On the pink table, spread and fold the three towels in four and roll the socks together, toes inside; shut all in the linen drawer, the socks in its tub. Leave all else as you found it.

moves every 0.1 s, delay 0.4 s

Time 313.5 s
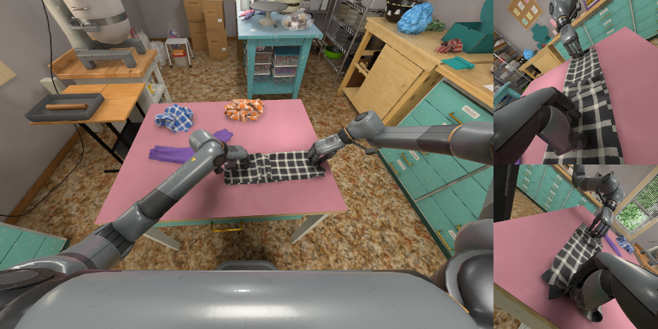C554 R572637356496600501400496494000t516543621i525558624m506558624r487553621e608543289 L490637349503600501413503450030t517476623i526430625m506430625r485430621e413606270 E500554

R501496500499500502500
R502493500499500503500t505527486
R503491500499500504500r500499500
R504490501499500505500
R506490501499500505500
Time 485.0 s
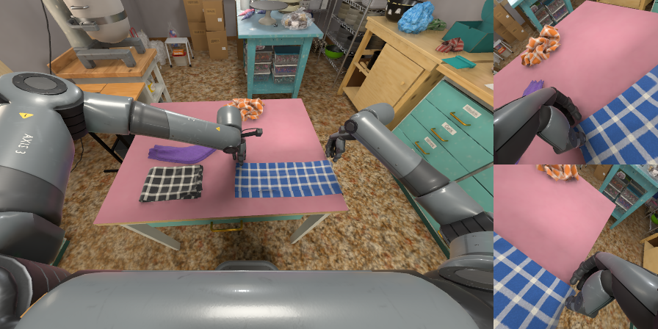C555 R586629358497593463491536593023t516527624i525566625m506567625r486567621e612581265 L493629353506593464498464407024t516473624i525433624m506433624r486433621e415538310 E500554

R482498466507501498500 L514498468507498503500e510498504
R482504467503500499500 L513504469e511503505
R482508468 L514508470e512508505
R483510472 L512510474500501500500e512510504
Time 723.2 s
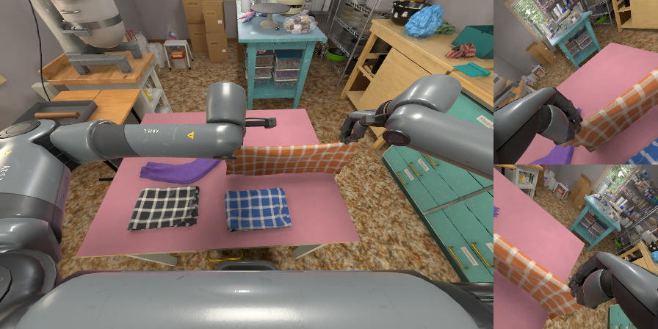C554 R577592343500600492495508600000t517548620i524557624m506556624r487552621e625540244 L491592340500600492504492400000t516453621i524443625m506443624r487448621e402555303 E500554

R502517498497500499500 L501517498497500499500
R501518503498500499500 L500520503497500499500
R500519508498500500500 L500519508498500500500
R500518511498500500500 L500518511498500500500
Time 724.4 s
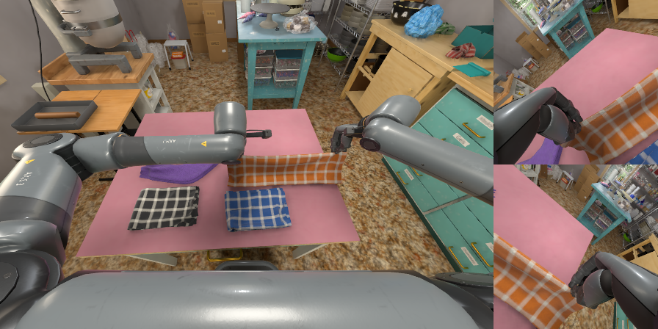C554 R578611349501598482495518598000t517548620i524557624m506556624r487552621e623557255 L491610345500598482504482402000t516453621i524443625m506443624r487448621e405563302 E500554

R499512516497500500500 L499512517498500500500
R500512517498500500500 L500512517497500500500
R500512517498500500500 L500511517498500500500
R500512517498500500500 L500511517498500500500
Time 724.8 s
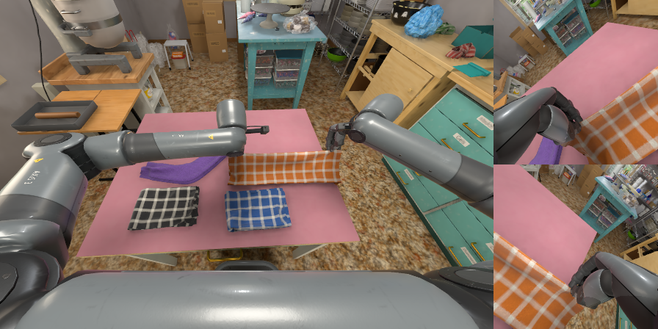C554 R578617357501598478495522597000t517548620i524557624m506556624r487552621e619564263 L491616353501597478504478403000t516453621i524443624m506443624r487448621e408564304 E500554

R500513516498500499500 L499513517498499500500
R500513515498500499500 L500514516498500500500
R500514515498500500500 L499515514498500500500
R500516513498500500500 L500515513498500499500
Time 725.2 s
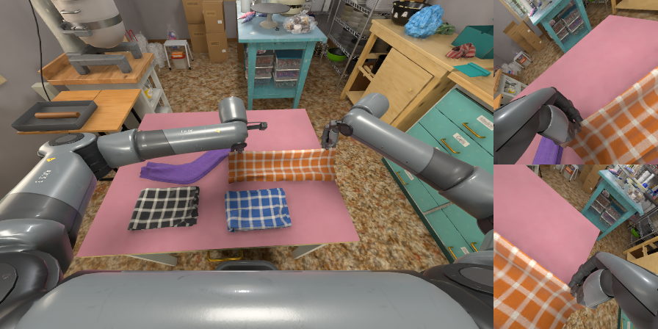C554 R578622364501596474495526596000t517549620i524557624m506556624r487552621e615569271 L491622360500597474504474404000t516453621i524443624m506443624r487448621e412565305 E500554

R500515511498500500500 L500515511
R500513509 L500513509499500500500
R500509506 L499510506
R500507503500500499500 L500506504
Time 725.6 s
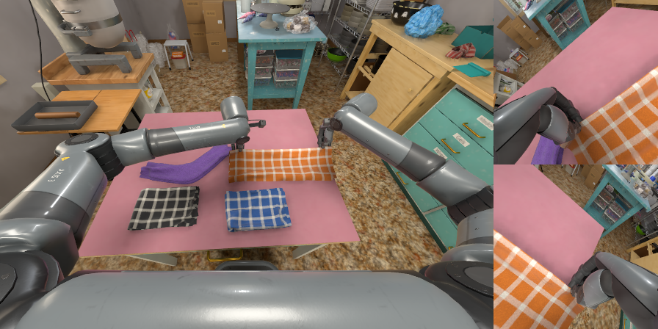C554 R578628371501595470495530595000t517549620i524557624m506557624r487552621e609573278 L491628367501595470504470405000t516453621i524443624m506443624r487448621e417567307 E500554

L500503502500500500500
hold
hold
hold
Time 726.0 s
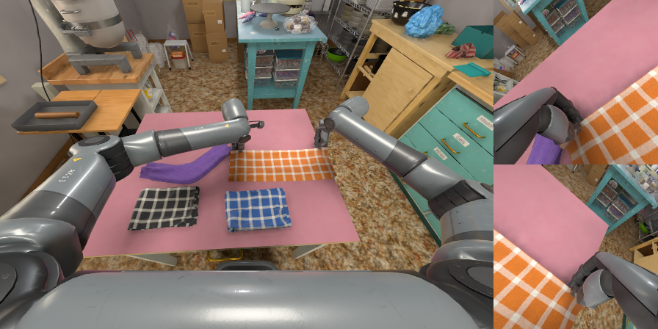C554 R578633374501595468495532595000t517549620i524557624m506557624r487552621e606574280 L491633371501595468504468405000t516453621i524443624m506443624r487448621e419569307 E500554

Rt504520489i499483493m500492496 L500499499t505478488i499518492r500499500
R500499499t502507496i499491496m500496498r500503500 L500499498t503491496i499510496m500504499r500497500
R500498498t501491502i500500499m500501500r499507500 L500499498t501507501i500501499m500499500r499493500
R500498498t500487503i500502500m500502500 L500498498t501512503i500498500m500498501e498496501
R500499498t500482504i501506501m500507501r499507500 L500498498t501516503i501494500m500494501r499493500
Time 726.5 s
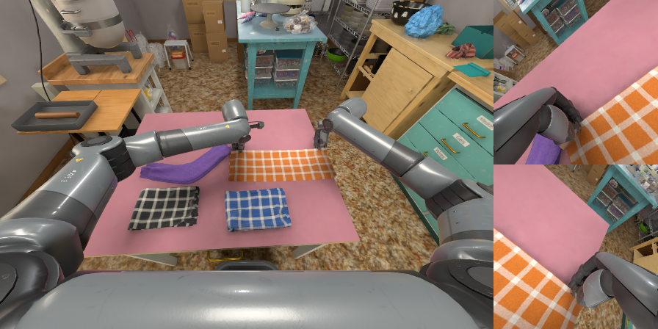C554 R578634375502595468495532595000t517549620i524557624m506557624r487552621e606575281 L491634371501595468504468405000t516453621i524443624m506443624r487448621e420569307 E500554

R500499498t500489502i500504501m500504501r500503500 L500498498t500511502i500496501m500496501r500497500
R500498498t500492500i501506500m500506500r499506500 L499499498t500508500i501494500m500494500r500495500
R500498498t500499500i500502500m500502500r500502500 L499499498t500501500i500498500m500498500r500498500
R500499498t500496500i500505500m500505500r500505500 L500499497t500504500i500495500m500495500r499494500
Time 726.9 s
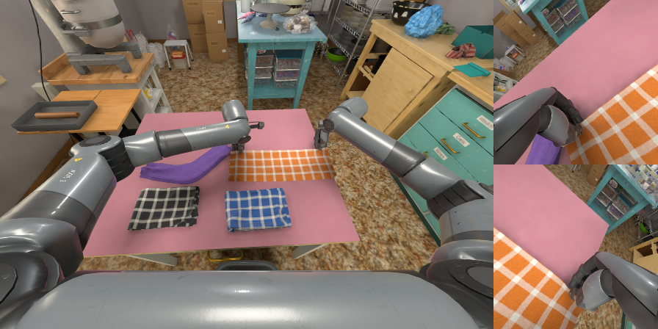C554 R578633374502595468495532595003t517539622i524558624m506558624r486559621e607574280 L491633370501595468504468405003t517462623i524442624m506442624r486441621e419568307 E500554

R500499497t500498500i500503500m500503500 Lt500502500i500498500m500498500r500497500
R499498498502500500500t500497500i500503500m500503500r500504500 L501498498502500500500t500503500i500497500m500497500r500496500
R498498498504500501500t500498500i500502500 L501498498504500500500
R497498498507500501500t500497500i500502500m500502500r500502500 L501498498507500500500t500502500i500497500m500497500r500498500
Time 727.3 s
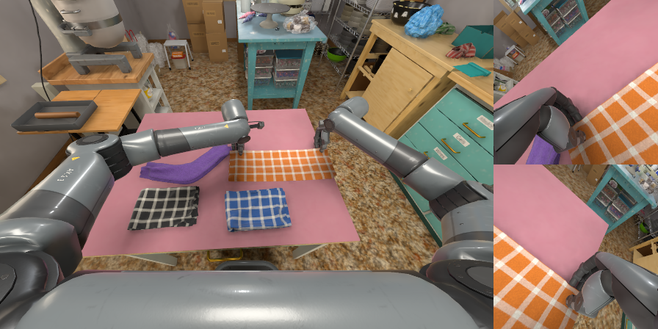C554 R578633373502595468495532595018t517530623i525564625m506564625r486564621e608574279 L491632370501595468504468405018t517471624i525436624m506436625r486437621e418568307 E500554

R496498498509500500500t500497500i500502500m500502500r500502500 L502498498509500500500t500502500r500498500
R496498497511500500500t500497500i500502500m500503500r500502500 L501498498511500501500t500503500i500498500m500498500r500498500
R497499497512500501500i500502500r500502500 L501499497512500501500i500498500m500498500r500498500
R497500497512500501500t500498500i500502500m500502500r500502500 L501500496512500501500t500503500i500498500m500498500r500498500
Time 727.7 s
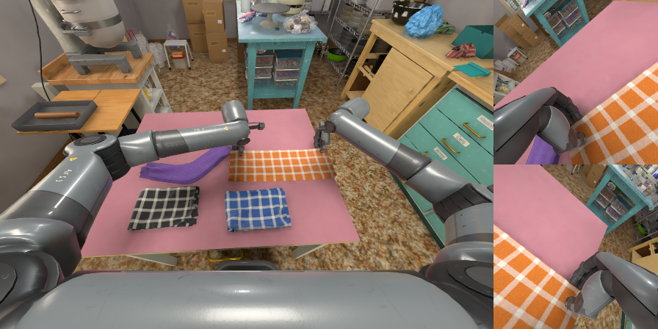C554 R577632372501596473495527596024t517527623i525567625m506567625r486568621e610574276 L491632369501596472504472404024t517474624i525433625m506433625r486432621e416568306 E500554

R498499497512500501500t500497500i500503500m500502500r500503500e508501481 L501499497512500500500i500498500m500498500r500498500
R499500497513500501500t500498500i500502500r500502500 L501500497512500500500t500502500i500498500m500498500r500498500
R500502497512500500500t500498500i500502500m500502500 L500502497512500501500t500502500i500498500m500498500r500498500
R500503497511500500500m500501500r500501500 L500502497511500501500
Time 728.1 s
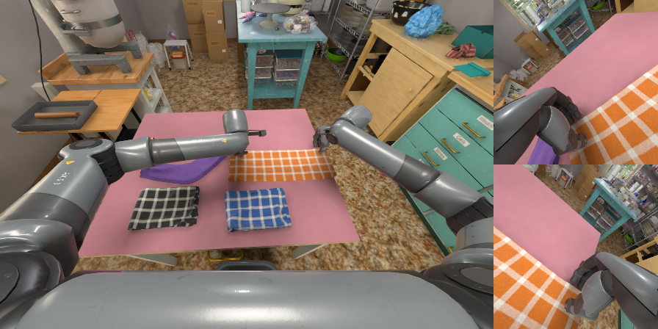C554 R576631372501599489495511599030t517524623i526570625m506570625r485570621e613576268 L492631368500599489505489401030t517476624i526430625m506430625r485430621e413570304 E500554

R499502498510500501500 L501502498510501500500
R499502498507500501500 L500502498507501500500
R500502499505500500500 L500502499505500500500e499500499
hold
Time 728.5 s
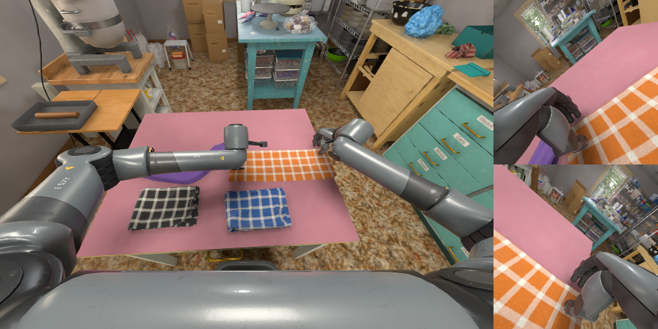C554 R575632371500600508495492600035t516521623i526573625m506573625r485572621e615578260 L492631368499600508505508400035t517479624i526428625m506427625r485427621e411573302 E500554

L500500500
hold
R500500499
hold
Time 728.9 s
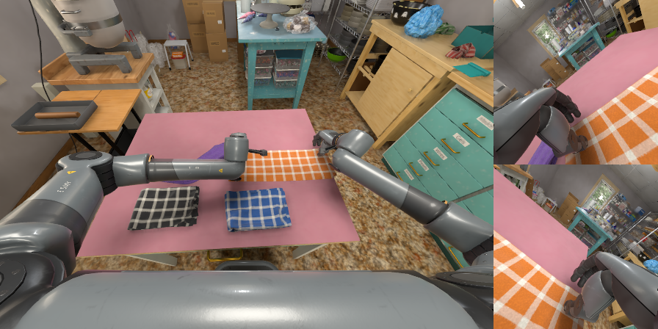C554 R575632371499598518496482598036t516521623i526573625m506573625r485573621e615581257 L492632368499598518504518402035t517479624i526427625m506427625r485427621e411574301 E500554

R500502500 L500502500
R500504500 L500504500
R500505500 L500505500
R500504500 L500504500
R500503500 L500503500
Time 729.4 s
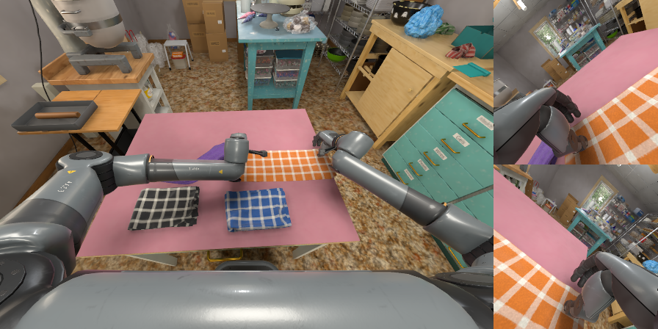C554 R575633371499598518496482598036t516521623i526573625m506573625r485573621e615581257 L492632368499598518504518402035t517479624i526427625m506427625r485427621e411574301 E500554

R500502500 L500503500
R500502500
L500502500
hold
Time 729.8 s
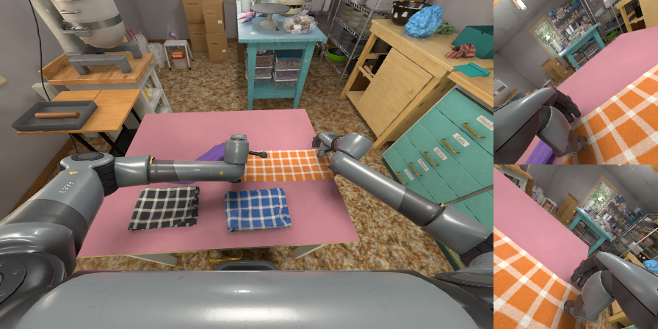C554 R575635371499598518496482598036t516521623i526573625m506573625r485573621e614582256 L492634368499598518504518402035t517479624i526427625m506427625r485427621e411575301 E500554

hold
R500502501 L500501501
R500502503t501500501 L500501503
R500501505 L500501505
R500501506 L499501506t501500500
R500502507 L499501507
